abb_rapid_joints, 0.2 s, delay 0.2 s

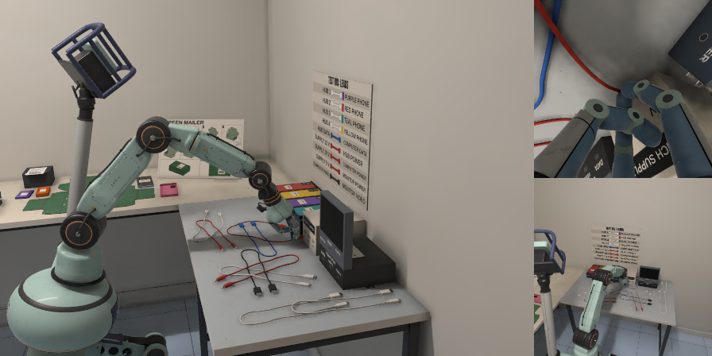R joints 9 22 86 11 35 -17, 635 -82 27, 42 1 -91, 91 1 42, 12, tips 0 28 101, 5 4 146, -6 5 146. Torso joints 74. Base. Camera 209 -1529 710, 22 93 -30, 97 -24 -2
MoveAbsJ [9.3,22.1,85.6,10.7,35.4,-17.0], vmax, fine, tool0;
g_MoveTo 12.0;
Set_thumb [0.0,28.1,100.8];
Set_index [5.3,3.8,146.0];
Set_middle [-5.7,4.8,145.6];
Set_torso [73.7];
Set_base [0.0,0.0,0.0];

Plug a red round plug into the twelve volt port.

MoveAbsJ [9.4,22.2,85.3,10.8,35.4,-17.1], vmax, fine, tool0;
g_MoveTo 9.4;
Set_thumb [0.0,28.1,101.4];
Set_index [7.2,3.3,142.2];
Set_middle [-8.1,4.2,143.9];
Set_base [0.1,0.0,0.0];
